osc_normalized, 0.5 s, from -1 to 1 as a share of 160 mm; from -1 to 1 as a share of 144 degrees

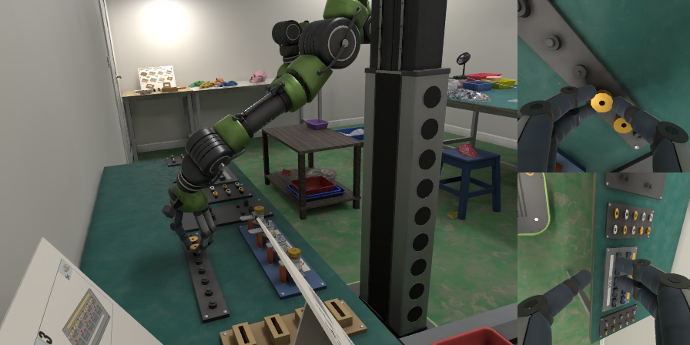R 224 -198 248, 47 7 -88, 87 12 48, 26, tips 0 -22 145, 12 21 147, -12 21 147. L 606 209 26, -1 1 -100, 68 -73 -1, 16, tips 0 17 145, 12 -17 146, -12 -16 147. Base. Camera 706 1006 450, -30 -90 -31, -94 33 -6

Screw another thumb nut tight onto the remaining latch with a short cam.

[0.000, 0.000, 0.000, 0.000, 0.000, 0.000, 0.60, 0.000, 0.000, 0.000, 0.000, 0.000, 0.000, 0.000, 0.000, 0.000, -0.109, 0.069, 0.472, 0.000, 0.000, 0.030, 0.98, 0.000, 0.000, 0.000, 0.000, 0.006, 0.000, 0.000, 0.006, 0.000, 0.000, 0.000, 0.000]
